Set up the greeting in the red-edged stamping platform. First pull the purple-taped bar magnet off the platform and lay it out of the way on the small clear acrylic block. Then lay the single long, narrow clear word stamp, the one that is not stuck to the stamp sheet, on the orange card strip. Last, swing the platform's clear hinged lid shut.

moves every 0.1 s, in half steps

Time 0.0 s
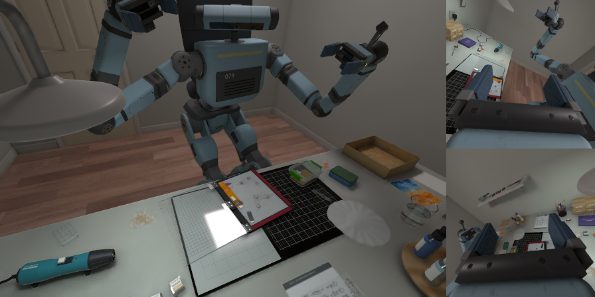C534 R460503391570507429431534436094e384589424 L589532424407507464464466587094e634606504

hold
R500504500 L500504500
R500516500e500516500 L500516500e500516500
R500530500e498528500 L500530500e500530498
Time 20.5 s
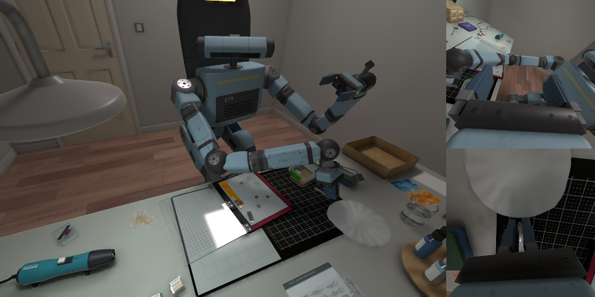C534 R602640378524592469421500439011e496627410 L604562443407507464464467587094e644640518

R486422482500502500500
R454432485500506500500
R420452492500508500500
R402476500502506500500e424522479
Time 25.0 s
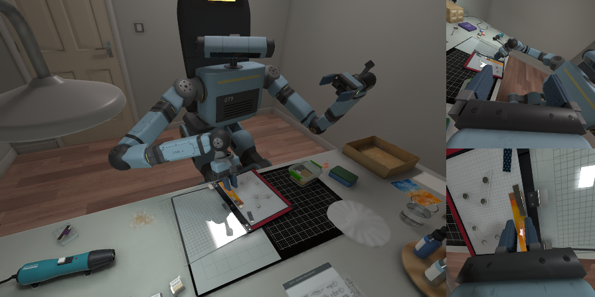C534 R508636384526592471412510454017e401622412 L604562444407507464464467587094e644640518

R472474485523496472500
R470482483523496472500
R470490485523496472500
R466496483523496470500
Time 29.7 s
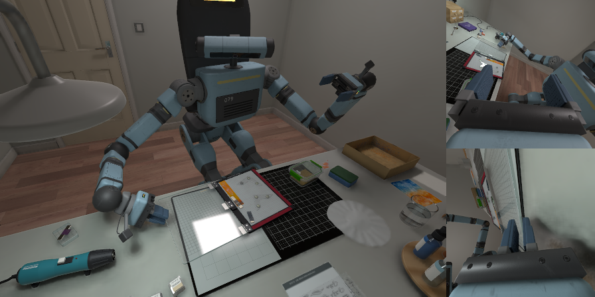C534 R454640356583555507449581472011e379638442 L604562443407507464464466587094e644640518

R512422506494500512497e482452482
R520410512492500514500e480440476
R530408517490500518500
R538412521490500522500
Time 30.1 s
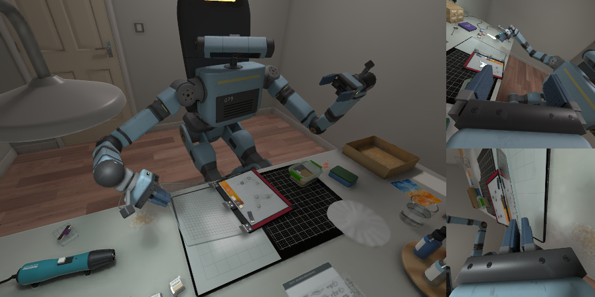C534 R459621358577564503440573467008e376626437 L604562444407507464464467587094e644640518

R548418525488500524500
R551424529485500526497
R551436531485500526500e511444462
R551448529485500526500e529474457
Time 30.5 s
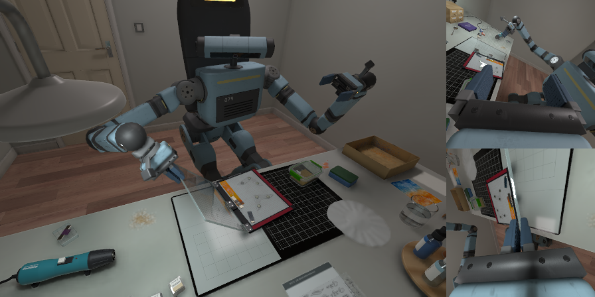C534 R470604364563578495427556461005e376611429 L604562444407507464464467587094e644640518

R555456529483500528500e549494447
R559460531483500532500
R563468533483498532509
R563476535481500532510
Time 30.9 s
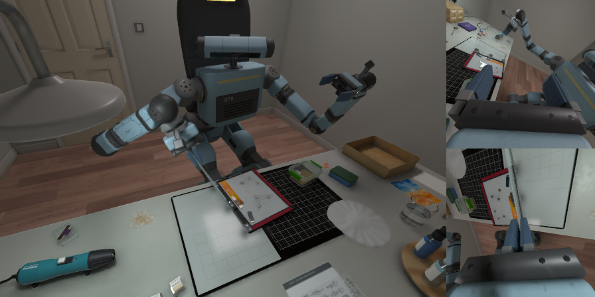C534 R483595371544589485417533455004e389611416 L604562444407507464464467587094e644640518

R563486533481500532500e567478445
R563492533483498532500e559460451
R559496533483498530500e557456457
R559504533483500530500e561458459
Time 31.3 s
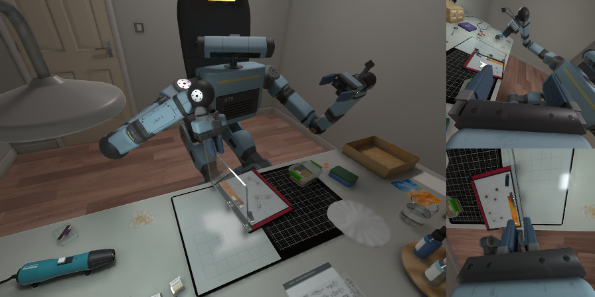C534 R497593379521594472412506452014e403604405 L604562444407507464464467587094e644640518

R557510531483500532500e563454461
R557512531483500532500e565450465
R559516533483500530500e573448467
R563522535483498530500e573428471
